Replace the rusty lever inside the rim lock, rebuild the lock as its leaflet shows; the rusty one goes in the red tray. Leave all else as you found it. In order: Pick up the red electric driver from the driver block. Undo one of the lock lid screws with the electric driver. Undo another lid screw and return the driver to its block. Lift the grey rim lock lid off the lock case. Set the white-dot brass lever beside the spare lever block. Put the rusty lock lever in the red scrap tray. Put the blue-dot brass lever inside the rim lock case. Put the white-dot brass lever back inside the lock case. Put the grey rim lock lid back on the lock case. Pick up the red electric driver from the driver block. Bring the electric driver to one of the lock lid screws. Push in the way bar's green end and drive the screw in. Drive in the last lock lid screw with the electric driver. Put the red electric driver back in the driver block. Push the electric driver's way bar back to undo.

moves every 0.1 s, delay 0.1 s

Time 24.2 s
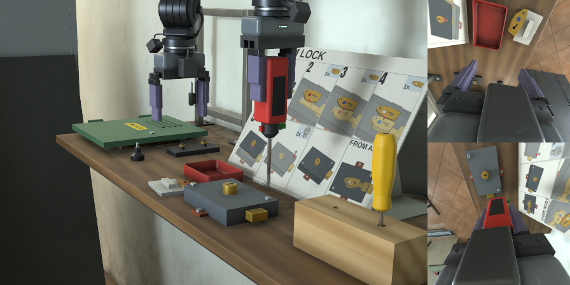C514 R524543501500600500584500554046e531438438 L483563563500600500414500450094e428448584

R500509500
R500506501
R500504501
R500504500
R500504500
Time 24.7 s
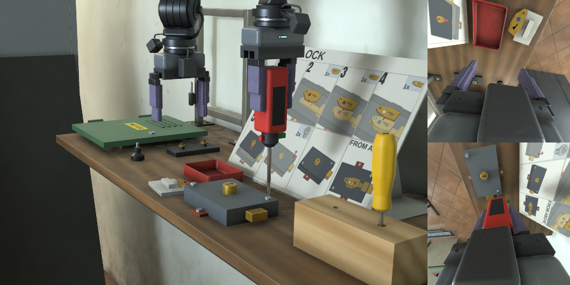C514 R524548501500600500584500554046e530440439 L483564563500600500414500450094e428448584

R500503500
R500504500
R500505500
R500506499
hold
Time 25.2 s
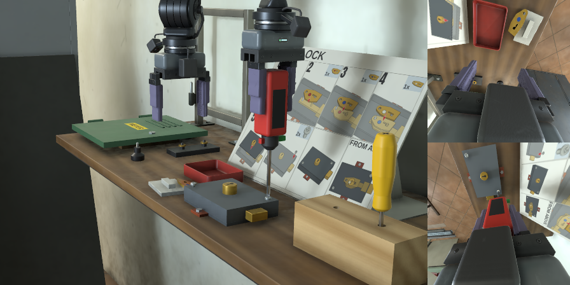C514 R524549502500600499584501554046e529441439 L483563563500600500414500450094e428448584

hold
hold
hold
hold
hold
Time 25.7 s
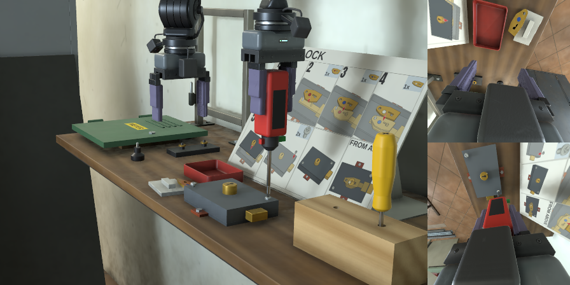C514 R524549501500600500584501554046e529441439 L483564563500600500414500450094e428448584

hold
hold
hold
R500505499
hold
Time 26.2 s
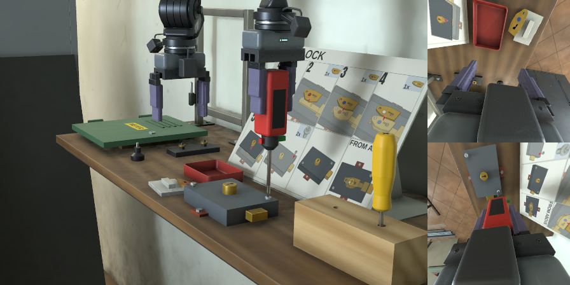C514 R524548501500600499584501554046e529441439 L483564563500600500414500450094e428448584

hold
hold
hold
hold
R499506499
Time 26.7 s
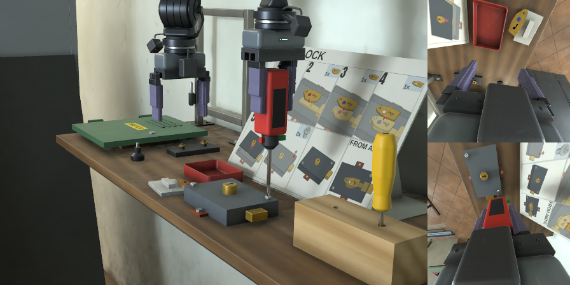C514 R524548501499600499584501554046e529440439 L483563563500600500414500450094e428448584

hold
R500506499
R500506499
hold
hold
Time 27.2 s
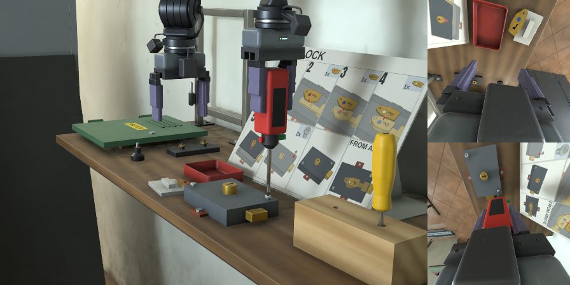C514 R524548502500600499584501554046e529440439 L483564563500600500414500450094e428448584

hold
hold
R499506499
hold
hold
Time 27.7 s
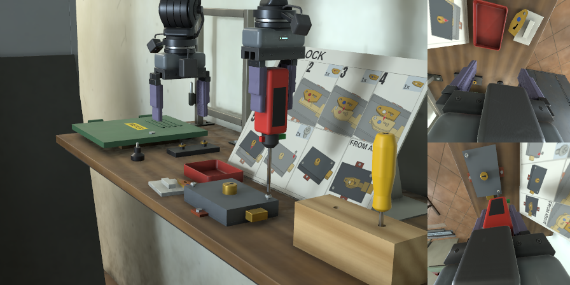C514 R524548502500600499584500554046e529440439 L483564563500600500414500450094e428448584

R500506499
hold
hold
hold
hold
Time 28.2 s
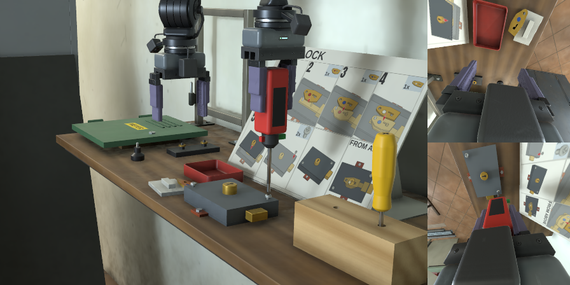C514 R524548502500600499584501554046e529440439 L483563563500600500414500450094e428448584

hold
hold
hold
hold
hold
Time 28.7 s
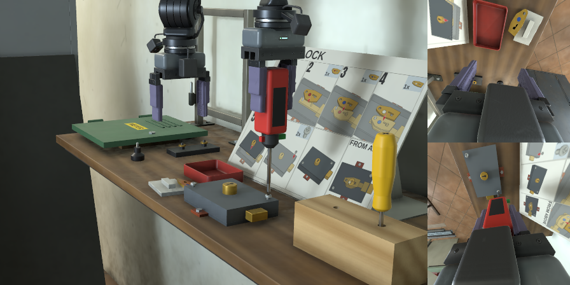C514 R524548502500600499584501554046e529440439 L483563563500600500414500450094e428448584

hold
hold
hold
R499503499
R499501498
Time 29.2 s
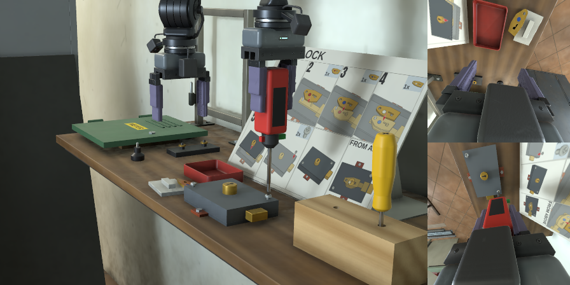C514 R524548501500600499584501554046e530440439 L483563563500600500414500450094e428448584

R499499498
R499497499
R500492500
R501488498
R507486490
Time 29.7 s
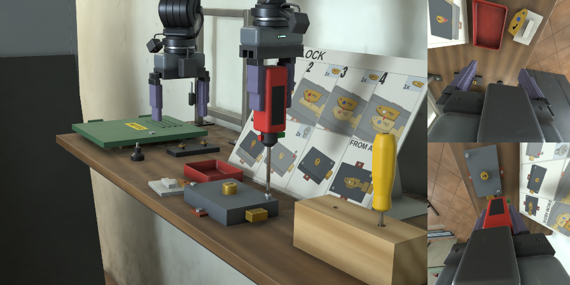C514 R524546501500600500584500554046e531439437 L483563563500600500414500450094e428448584

R513485479
R520484466e514484467
R525485457e515484459
R528486452e513485454
R527487451e509486452
